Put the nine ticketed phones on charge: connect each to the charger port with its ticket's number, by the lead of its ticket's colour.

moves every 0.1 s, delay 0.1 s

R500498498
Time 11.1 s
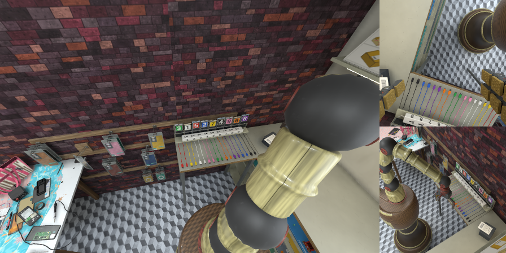C546 R610654358499600499417499445132e549535290

B500501497
B501504491
B503508482
R498498498 B505512472
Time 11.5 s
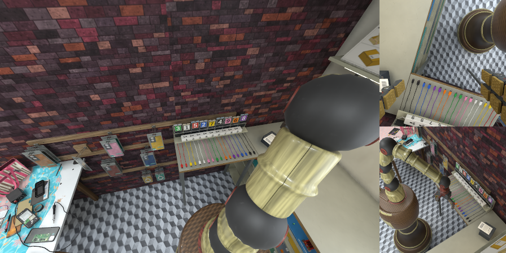C546 R610654358499600499417499445132e548535290

B506516462
B508519453
B509522445
B511525438
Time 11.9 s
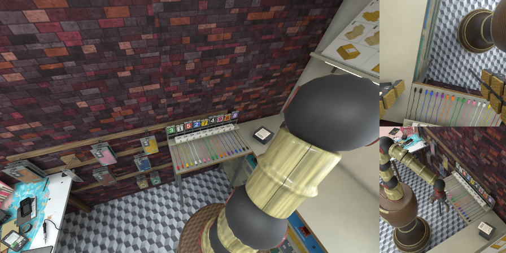C546 R610653358499600499417499445132e549535290

B512528432
B513530427
B513532423
B514533419
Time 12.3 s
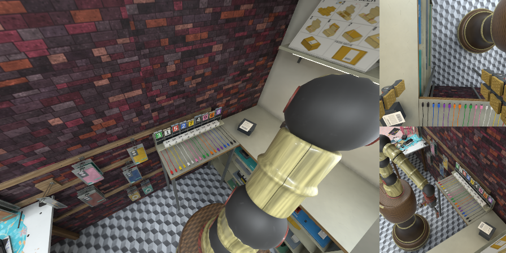C546 R610653358499600499417499445132e549535291

B515534417
B516534416
B515534416
B515534417
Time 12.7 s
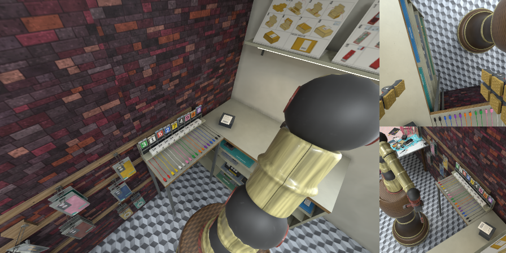C546 R610653358499600499417499445132e550535291

B514533419
B514532423
B513530428
B512527433
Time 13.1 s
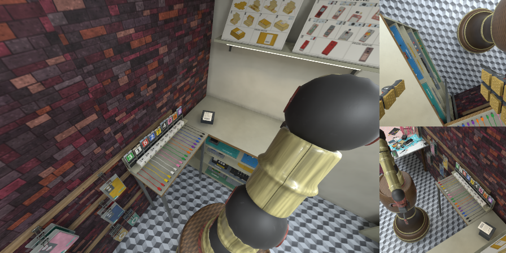C546 R610653358499600499417499445132e550535291

B510524440
B509522447
B507519455
B506515464
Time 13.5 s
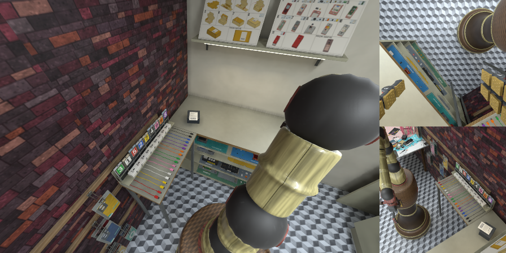C546 R611654358499600499417499445132e550535291

B504511474
B503507483
B501503492
hold
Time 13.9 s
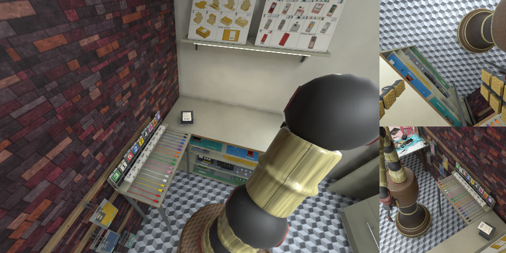C546 R611653358499600499417499445132e550535290

hold
hold
hold
R488499503500506500460
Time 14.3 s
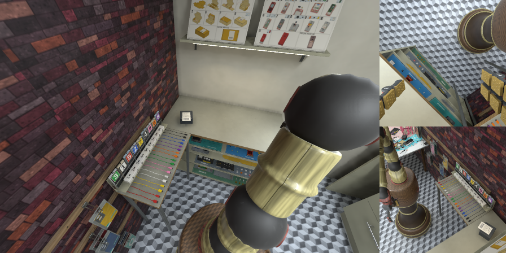C546 R610654358499600499417499445132e548535290

R477500509500512500460
R465502517500518500460
R456503521501523500500
R450503523501526501500
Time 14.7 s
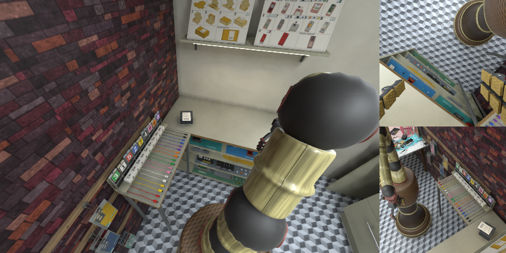C546 R600655364500600499407499463131e546534290

R448502524501528501460
R449503524501528501460
R449503524501528501460
R449503524501527501460
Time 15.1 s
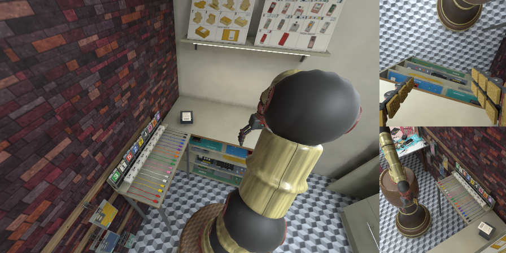C546 R579656374500600499400500503101e541534292

R448503524501527501460
R448504524501528502460
R448503524501528502460
R448503524501528501460
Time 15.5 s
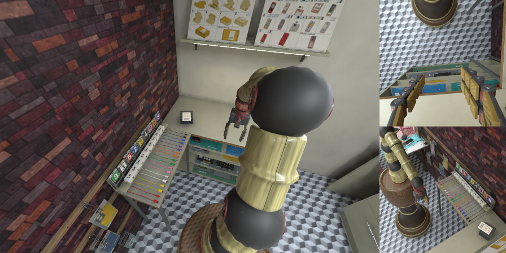C546 R557658385500600499409501542064e537535296

R448503524501528501462
R448503524501528501500
R448503524501528501500
R448503525501528501500
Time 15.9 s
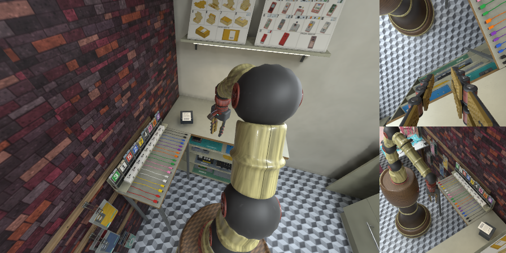C546 R536660396501600499433501575028e532537304

R448503525501528502500
R449503524501528502500
R449502524501528501500
R448502524501528501500
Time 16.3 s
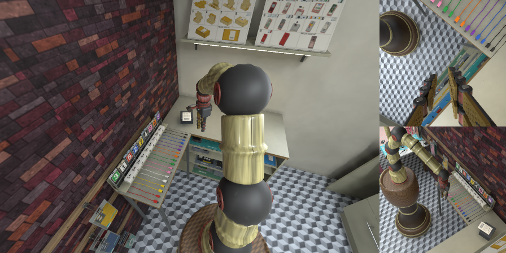C546 R515662406501600499469501595022e525541313

R448503524501528501500
R450503524501528501500
R453502522501526501500
R463502517501520501500
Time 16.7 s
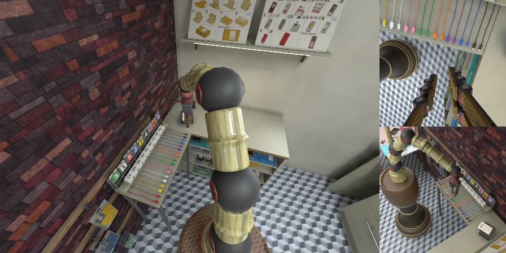C546 R494664417501600499509501600022e517547324

R474501512501514501500
R487499505501508501500
hold
R501498499
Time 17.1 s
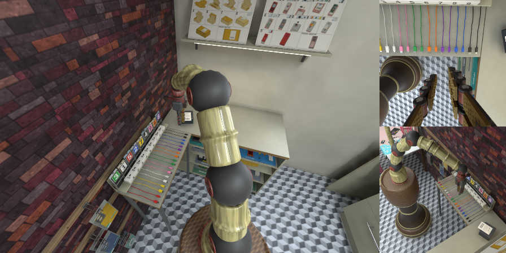C546 R484665421501600500527500596022e512552329

hold
hold
hold
R500498499
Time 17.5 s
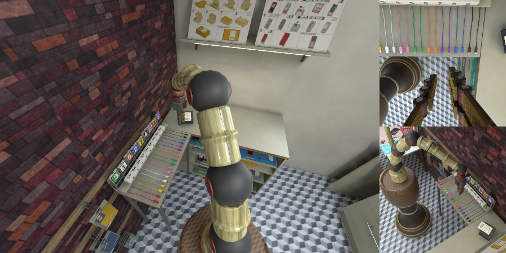C546 R484665422500600500526500596022e511552329

R501497498
hold
hold
hold
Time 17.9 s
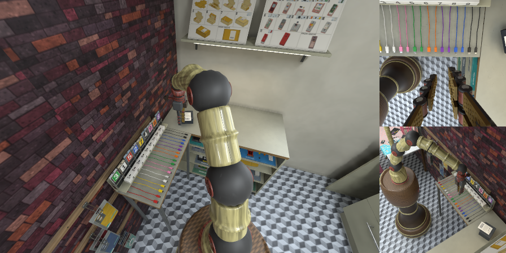C546 R484665421500600500526500596022e512552329

hold
R500499499
R500503498e498507505
R500508498e498512505
R500514498e498518505
R500517499e498521505
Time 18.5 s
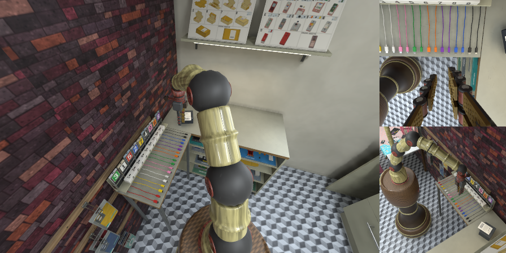C546 R484666421500600500526500596022e511552329

R500521499e498523506
R500519499e498522505
R500517498e498521505
R500513498e499519504
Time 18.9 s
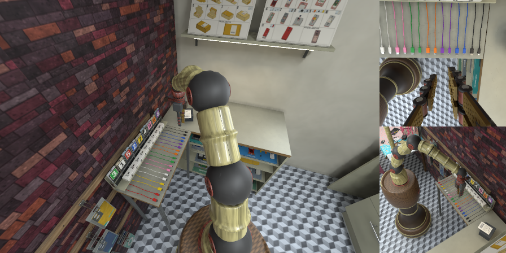C546 R484667421500600500526500596022e511552330

R501513498e499519504
R501515499e498520505
R500515499e498520505
R500514499e498520504
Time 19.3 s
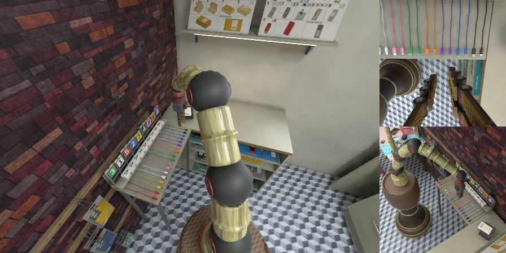C546 R484667421500600500526500596022e511552330

R500514499e498520504
R500514498e498520504
R500515499e498520505
R500515499e498520505
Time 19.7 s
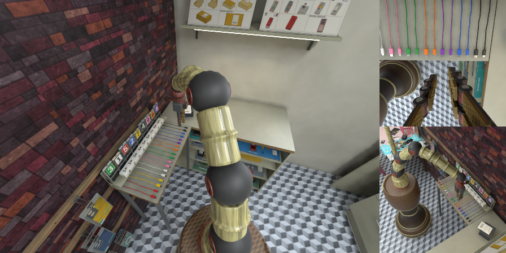C546 R484667421500600500526500596022e511552330

R500515499e498520505
R500514498e499519504
R500513498e499519504
R501514499e499520504
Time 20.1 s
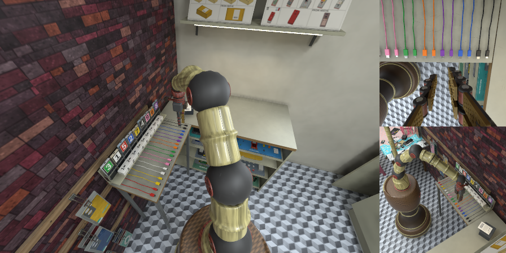C546 R484667422500600500526500596022e511552330

R501514499e499521504
R500517499e498522505
R500517499e498521505
R500515498e498520504
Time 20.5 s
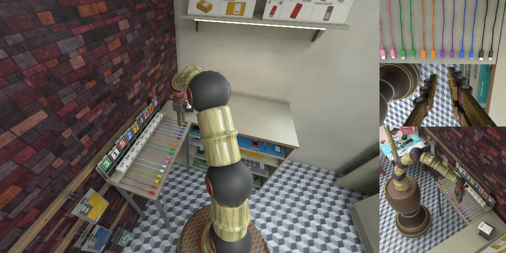C546 R484667422500600500526500596022e511552330

R500515498e499520504
R500515498e498520504
R500515499e498520505
R500514499e498519504
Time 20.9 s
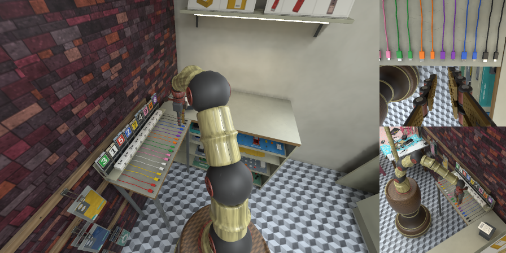C546 R484667421500600500526500596022e511552330

R500514499e499519504
R500514499e499519504
R500514499e499519504
R501512499e499519503
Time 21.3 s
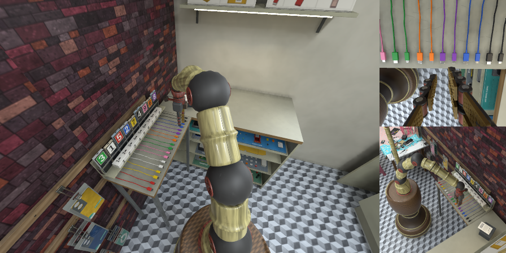C546 R484667422500600500526500596022e511552330

R501508499e499518502
R500503499
hold
hold
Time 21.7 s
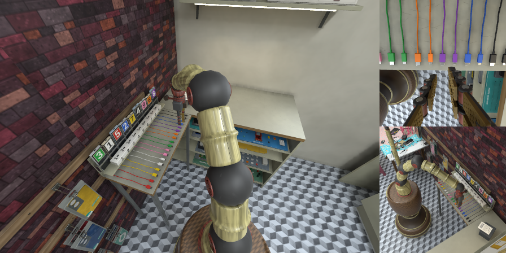C546 R484665422500600500526500596022e511552329

hold
hold
R496506500500501500500
R491514501500502501500
